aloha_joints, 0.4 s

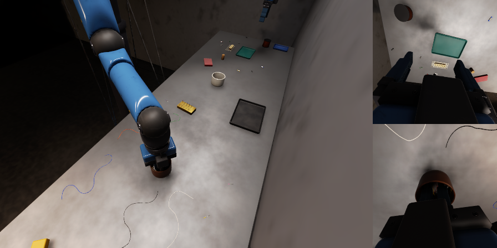R joints 29 14 72 0 -86 11, 464 -429 871, 1 0 -100, -65 -76 0, 15. L joints 45 50 46 0 -96 -45, 517 655 1061, 0 0 -100, 0 -100 0, 94. Torso joints 831. Base. Camera 648 -639 1399, -29 60 -75, 88 47 4
[0.788, 0.867, 0.808, 0.000, -1.675, -0.788, 1.00, 0.510, 0.245, 1.260, 0.004, -1.501, 0.194, 0.16, 0.831, 0.000, 0.000, 0.000]

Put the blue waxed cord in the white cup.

[0.789, 0.867, 0.808, 0.000, -1.675, -0.789, 1.00, 0.510, 0.233, 1.338, 0.004, -1.567, 0.194, 0.16, 0.831, 0.000, 0.000, 0.000]
